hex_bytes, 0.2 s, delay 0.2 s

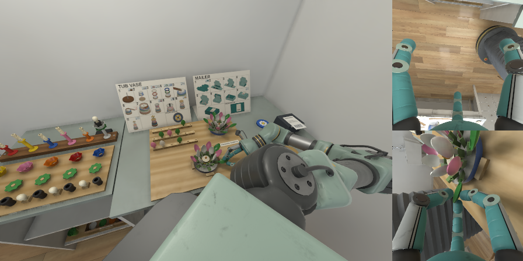R 150 539 345, -81 53 -25, 57 81 -15, 12, tips 0 -17 147, 11 7 145, -11 7 145. L -622 273 -5, 0 100 0, 63 0 78, 142, tips 0 82 147, 71 -41 147, -71 -41 147. Base. Head -51 45. Camera 613, 0 70 71, 100 0 0

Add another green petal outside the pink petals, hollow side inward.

8AB75079B73484E74BDF880080080080D80F8077F280880B7FB7FE7FE800800800000800800800800800800800800800800800800800800
